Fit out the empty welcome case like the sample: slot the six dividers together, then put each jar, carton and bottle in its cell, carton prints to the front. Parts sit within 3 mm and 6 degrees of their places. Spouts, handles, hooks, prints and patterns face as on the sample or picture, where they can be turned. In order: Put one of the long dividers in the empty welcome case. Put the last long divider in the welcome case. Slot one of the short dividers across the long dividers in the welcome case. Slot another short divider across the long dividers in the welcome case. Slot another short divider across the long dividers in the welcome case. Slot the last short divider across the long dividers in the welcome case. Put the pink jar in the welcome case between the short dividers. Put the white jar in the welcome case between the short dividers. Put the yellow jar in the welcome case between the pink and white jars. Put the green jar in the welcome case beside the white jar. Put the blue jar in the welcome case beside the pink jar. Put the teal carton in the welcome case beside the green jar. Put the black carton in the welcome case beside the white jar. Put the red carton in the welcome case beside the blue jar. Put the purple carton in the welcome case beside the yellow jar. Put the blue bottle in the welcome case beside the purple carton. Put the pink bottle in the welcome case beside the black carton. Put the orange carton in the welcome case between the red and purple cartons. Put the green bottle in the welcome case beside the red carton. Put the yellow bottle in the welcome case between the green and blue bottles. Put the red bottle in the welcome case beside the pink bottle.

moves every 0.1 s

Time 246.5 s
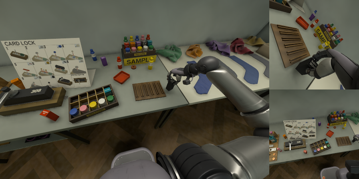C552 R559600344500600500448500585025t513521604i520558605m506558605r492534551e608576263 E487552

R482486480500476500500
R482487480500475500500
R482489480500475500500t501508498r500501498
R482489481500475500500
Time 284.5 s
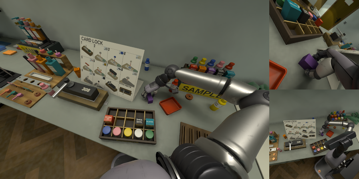C552 R525618329500600498401499483030t514517605i521559606m505560605r492536546e598561284 E487552

Rt500495500i500508500m500505500r500499504
Rm500504500r500497505
Rt499498500i499504499m500503500r500498506
Ri499500499r500499505
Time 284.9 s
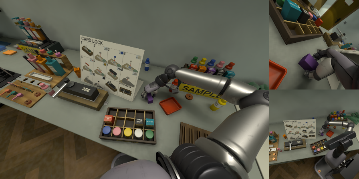C552 R525618329500600498401499483040t513513605i520566605m505565605r492534552e598561284 E487552

Rr500500504
hold
hold
R499496502496500499500
R499492504492500498500
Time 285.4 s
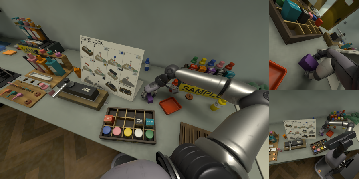C552 R525618329500600497401499483040t513513605i520565605m505566605r492534555e598561284 E487552

R498490507486499497500
R497489509481499496500
R497491510478499496500
R496493511477499496500
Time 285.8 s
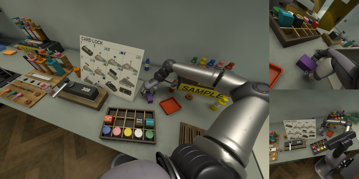C552 R525615331503598480402500482040t513513605i520565605m505566605r492534555e592557290 E487552

R496495511477498496500
R496497510477498495500
R497498510476498495500
R497499510476499495500
